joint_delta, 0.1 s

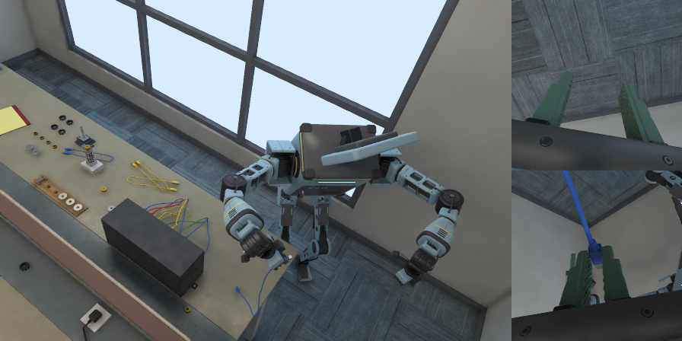R joints 142 48 -97 61 139 -103 -84, 557 -311 384, -15 62 -77, -95 -30 -5, 13. L joints 133 36 -109 85 105 -82 71, 570 219 169, -4 -2 -100, -42 91 0, 50. Torso joints 381. Base. Camera 1225 -633 1568, -67 16 -72, 11 99 12

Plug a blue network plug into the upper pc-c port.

R515489509557527576608487 L480469512439550481513500
